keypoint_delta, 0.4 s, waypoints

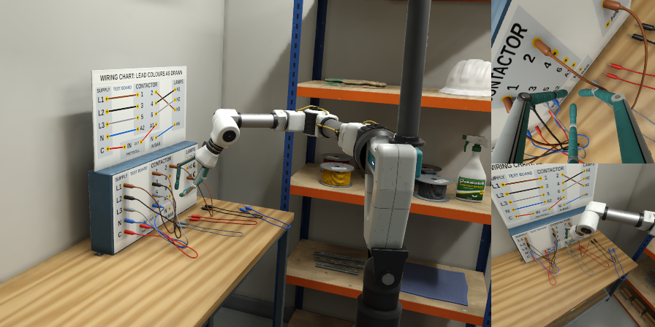R -210 526 1670, -54 82 17, 80 57 -20, 27, tips 0 -20 199, 17 10 199, -18 10 200. Base. Camera 1525, 1 24 97, 100 -5 0

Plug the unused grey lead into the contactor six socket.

R523597539501503489493498491i500500500m500500500 B500500500
